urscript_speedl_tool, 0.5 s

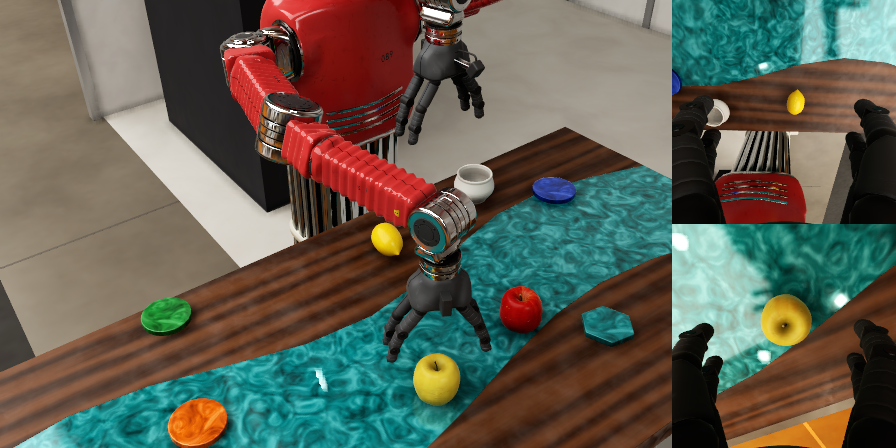R 114 837 828, 0 100 1, 99 0 11, 126, tips 18 -74 147, 18 74 147, -18 74 147, -18 -74 147. L 150 622 1149, 0 100 0, -83 0 -55, 126, tips 18 74 147, 18 -74 147, -18 -74 147, -18 74 147. Camera 955, -3 59 81, 100 5 0

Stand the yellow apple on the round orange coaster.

speedl(in_tool([-0.005, 0.006, 0.000, 0.00, -0.01, 0.09]), a=5) # right
rq_move(0) # right
set_thumb([0.000, 0.000, 0.000]) # right
set_index([0.000, 0.000, 0.000]) # right
set_middle([0.000, 0.000, 0.000]) # right
set_ring([0.000, 0.000, 0.000]) # right
speedl(in_tool([0.000, 0.000, 0.000, 0.00, 0.00, 0.00]), a=5) # left
rq_move(0) # left
set_thumb([0.000, 0.000, 0.000]) # left
set_index([0.000, 0.000, 0.000]) # left
set_middle([0.000, 0.000, 0.000]) # left
set_ring([0.000, 0.000, 0.000]) # left
